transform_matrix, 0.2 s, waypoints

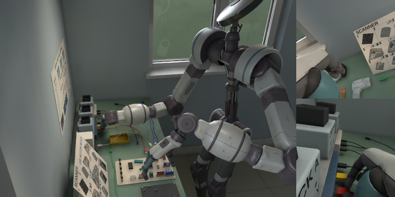R 616 -545 747, 31 -25 -92, -52 -85 6, 2, tips 23 42 134, 27 73 137, 9 56 78. L 604 274 1052, 0 0 -100, -100 0 0, 119, tips 21 13 152, 30 -130 154, 6 -130 154. Base. Camera 1069 1059 1911, -40 -78 -49, -89 46 1
right matrix: 0.793 -0.523 0.313 0.616 -0.461 -0.851 -0.252 -0.545 0.398 0.055 -0.916 0.747; gripper: 0.002; thumb: 0.023 0.042 0.134; index: 0.027 0.073 0.137; middle: 0.009 0.056 0.078
left matrix: 0.000 -1.000 0.000 0.604 -1.000 0.000 0.000 0.274 0.000 0.000 -1.000 1.052; gripper: 0.119; thumb: 0.021 0.013 0.152; index: 0.030 -0.130 0.154; middle: 0.006 -0.130 0.154
base: 0.000 0.000 0.000

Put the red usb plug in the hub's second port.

right matrix: 0.793 -0.522 0.315 0.620 -0.460 -0.851 -0.252 -0.546 0.400 0.054 -0.915 0.747; gripper: 0.000; thumb: 0.026 0.060 0.124; index: 0.031 0.054 0.125
left matrix: 0.000 -1.000 0.000 0.604 -1.000 0.000 0.000 0.273 0.000 0.000 -1.000 1.052
